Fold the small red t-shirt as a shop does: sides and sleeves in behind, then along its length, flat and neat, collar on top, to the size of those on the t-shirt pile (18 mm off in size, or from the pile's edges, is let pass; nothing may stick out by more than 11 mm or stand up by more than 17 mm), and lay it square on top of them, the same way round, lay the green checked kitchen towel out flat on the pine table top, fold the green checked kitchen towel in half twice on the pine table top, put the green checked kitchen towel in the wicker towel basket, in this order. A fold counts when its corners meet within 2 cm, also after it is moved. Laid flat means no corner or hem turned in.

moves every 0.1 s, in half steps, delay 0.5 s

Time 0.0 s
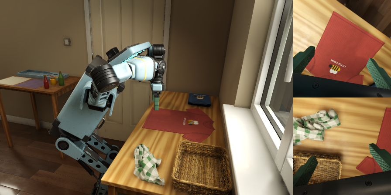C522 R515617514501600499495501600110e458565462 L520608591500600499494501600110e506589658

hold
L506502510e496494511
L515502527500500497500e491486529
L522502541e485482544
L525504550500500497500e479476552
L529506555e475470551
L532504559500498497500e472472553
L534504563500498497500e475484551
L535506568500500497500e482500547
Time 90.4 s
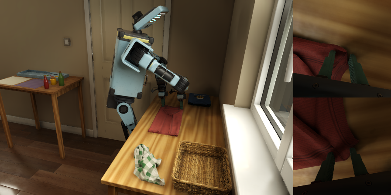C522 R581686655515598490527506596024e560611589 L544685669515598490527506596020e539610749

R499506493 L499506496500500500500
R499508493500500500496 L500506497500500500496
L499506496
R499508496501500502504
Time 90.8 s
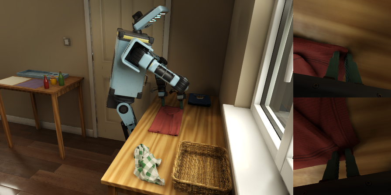C522 R581686654515598490527506596013e560611588 L543685669515598490527505596013e539610748

R499508496500500500495
hold
L499506498503500500490
R500508497
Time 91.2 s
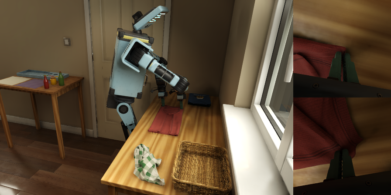C522 R581686654516598490526505596004e560611587 L543685668516598490527506596006e539610747

L500506500500500500500
hold
hold
hold
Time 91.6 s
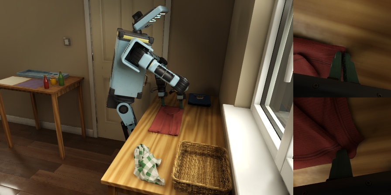C522 R581686653516598490526505596000e560611587 L543685668516598490527505596003e539610747

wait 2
R500500497498502501510
R502492499
R501486502500500500500
R503484503502500499509
R502492506500500500500
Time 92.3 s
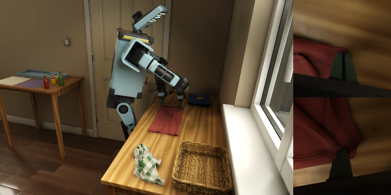C522 R581686653516598490526505596000e560611587 L543685668516598490527505596003e539610747

R502498509498500501509
R503500513497500503500
R503500513496500501509
R502500511
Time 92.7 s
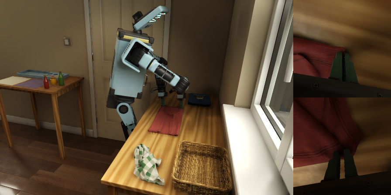C522 R581684654516598490527505596019e561610586 L543685668516598490527505596003e539610747

R502502509498500501500
R501504504498500501500
R501508502
R500512500
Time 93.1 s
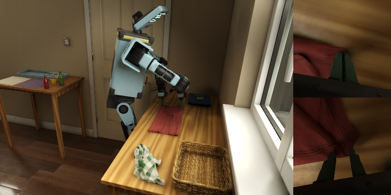C522 R581683656515598488527508596037e561610590 L543685668516598490527505596003e539610747

R500514500
R500514500
R500512500
hold
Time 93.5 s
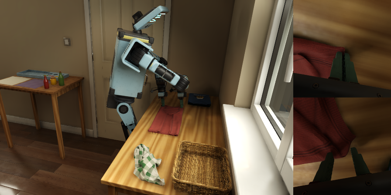C522 R582684657514598487527509596037e561610592 L543685668516598490527505596003e539610747

hold
hold
R500506497500500500492
R499506496500500500490
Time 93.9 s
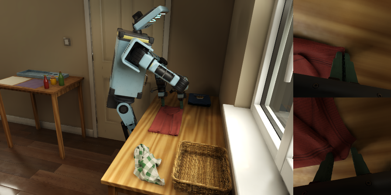C522 R582686657514598487527509596037e560611593 L543685668516598490527505596003e539610747

R499506493
R498504491500500500490
R498504491500500500490
R499506493500500500496
R499506493
R499506493498500501494
